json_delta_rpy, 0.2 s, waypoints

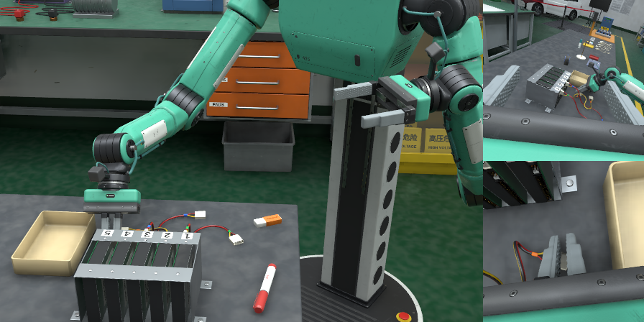R 771 -137 866, 47 37 -80, 61 -79 0, 9. L 511 256 1196, 79 -60 -7, -60 -80 5, 110. Camera 1448 716 1607, -71 -54 -45, -61 79 1

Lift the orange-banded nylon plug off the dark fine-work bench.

{"right": {"position": {"x": 0.2, "y": -1.3, "z": -0.9}, "rotation": {"roll": 0.0, "pitch": 0.0, "yaw": -0.1}, "grip": 0.09}, "left": {"position": {"x": -0.3, "y": 0.3, "z": -0.2}}}
